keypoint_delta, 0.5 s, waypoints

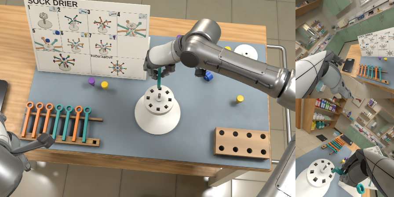R 40 950 438, -1 100 0, -100 -1 1, 5, tips 17 38 134, 25 60 136, 7 60 135, -11 59 131. L -281 682 157, 0 100 0, 64 0 -77, 104, tips 9 10 133, 25 -112 135, 6 -113 135, -11 -113 131. Base. Camera 1165, 0 94 35, 100 -1 0

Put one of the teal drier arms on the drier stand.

R505519505497500500507501500t502517494i498489496m500497499r500498499 L499500500 B500500500
